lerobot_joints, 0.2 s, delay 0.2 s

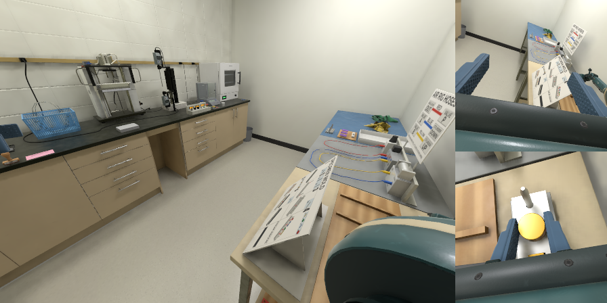R joints -44 47 66 56 -118 36 -4, 70 -891 53, 30 -68 -67, -92 -40 -1, 35. L joints 46 30 5 122 -83 79 -1, 412 139 487, 34 -94 -7, -93 -35 13, 110. Torso joints 462. Base. Camera 110 -42 567, 78 -40 -49, -46 -89 0
{"right_j1.pos": -44.1, "right_j2.pos": 46.7, "right_j3.pos": 65.8, "right_j4.pos": 55.8, "right_j5.pos": -118.1, "right_j6.pos": 35.6, "right_j7.pos": -3.7, "right_grip.pos": 32, "left_j1.pos": 46.3, "left_j2.pos": 29.7, "left_j3.pos": 5.3, "left_j4.pos": 122.2, "left_j5.pos": -82.6, "left_j6.pos": 78.9, "left_j7.pos": -0.8, "left_grip.pos": 100, "t1.pos": 462.4, "forward.pos": 0.0, "left.pos": 0.0, "turn_left.pos": 0.0}

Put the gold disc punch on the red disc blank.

{"right_j1.pos": -43.8, "right_j2.pos": 46.7, "right_j3.pos": 65.4, "right_j4.pos": 55.5, "right_j5.pos": -118.1, "right_j6.pos": 35.3, "right_j7.pos": -3.9, "right_grip.pos": 66, "left_j1.pos": 46.3, "left_j2.pos": 29.7, "left_j3.pos": 5.2, "left_j4.pos": 122.2, "left_j5.pos": -82.7, "left_j6.pos": 78.9, "left_j7.pos": -0.8, "left_grip.pos": 100, "t1.pos": 462.4, "forward.pos": 0.1, "left.pos": 0.0, "turn_left.pos": 0.0}
